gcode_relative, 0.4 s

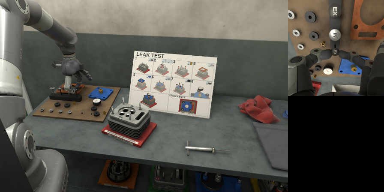R 687 -61 80, 0 0 -100, 94 -34 0, 16, tips 0 -22 157, 30 118 163, 0 16 159, -30 120 160. Base. Camera -328 -270 622, 85 -14 -52, -16 -99 0

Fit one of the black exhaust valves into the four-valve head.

G91 G1 X-2.1 Y-1.9 Z28.3 A0.0 B0.0 C-0.3 S0.6
M100 (thumb) 0.0 2.7 -0.7
M100 (index) 0.0 -5.4 4.2
M100 (middle) 0.0 -0.9 -0.1
M100 (ring) 0.0 -8.9 6.3
